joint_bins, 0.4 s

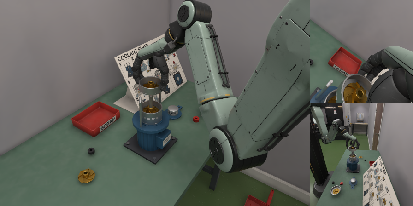R joints 34 10 124 22 -102 -27, 515 -185 291, 0 0 -100, 100 7 0, 77, tips 19 10 149, 31 105 150, 8 105 150, -13 51 67. Torso joints 755. Camera 85 327 678, 51 -63 -58, -77 -63 1

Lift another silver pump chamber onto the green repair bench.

151 133 127 141 118 114 138 128 128 128 128 128 128 128 128 128 128 128 128 128
